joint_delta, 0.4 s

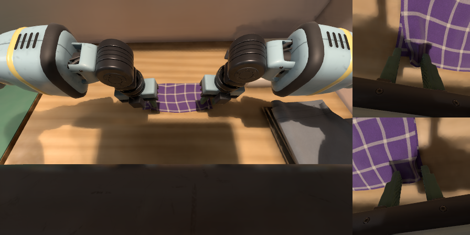R joints 118 39 -93 119 75 -77 79, 475 -115 833, 20 14 -97, 5 -99 -13, 33. L joints 120 36 -96 120 75 -77 86, 465 98 828, 19 -12 -97, -1 -99 12, 33. Torso joints 341. Base. Head 0 62. Camera 200 0 1222, 47 0 -88, 0 -100 0

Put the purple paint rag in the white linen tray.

R523480500496515451513500 L530481502496526452510500 B500500500
